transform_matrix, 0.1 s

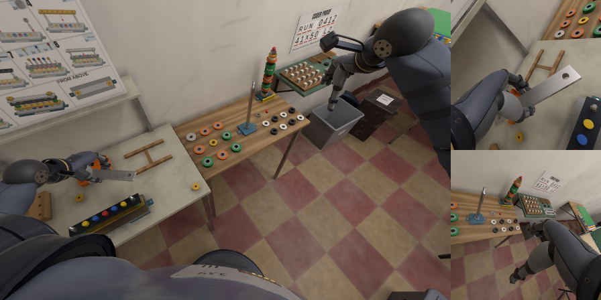R 600 -197 1188, 0 0 -100, 100 0 0, 96, tips 15 -12 123, 21 106 124, 4 106 125, -13 107 122, -28 104 102. L 335 491 954, 1 0 -100, -99 -13 -1, 30, tips 15 -25 124, 24 -69 125, 6 -70 125, -10 -43 56, -22 -42 51. Base. Camera 121 14 1520, 57 10 -82, 18 -98 0
right matrix: -0.001 1.000 -0.001 0.600 1.000 0.001 0.000 -0.197 0.000 -0.001 -1.000 1.188; gripper: 0.096; thumb: 0.015 -0.012 0.123; index: 0.021 0.106 0.124; middle: 0.004 0.106 0.125; ring: -0.013 0.107 0.122; little: -0.028 0.104 0.102
left matrix: 0.129 -0.992 0.008 0.335 -0.992 -0.129 0.000 0.491 0.001 -0.008 -1.000 0.954; gripper: 0.030; thumb: 0.015 -0.025 0.124; index: 0.024 -0.069 0.125; middle: 0.006 -0.070 0.125; ring: -0.010 -0.043 0.056; little: -0.022 -0.042 0.051
base: 0.000 0.000 0.000

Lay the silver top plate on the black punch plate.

right matrix: 0.000 1.000 0.000 0.600 1.000 0.000 0.000 -0.197 0.000 0.000 -1.000 1.188
left matrix: 0.282 -0.959 -0.001 0.307 -0.959 -0.282 -0.001 0.480 0.001 0.001 -1.000 0.961; gripper: 0.015; thumb: 0.018 -0.057 0.112; index: 0.022 -0.052 0.120; middle: 0.005 -0.054 0.119; ring: -0.011 -0.043 0.056
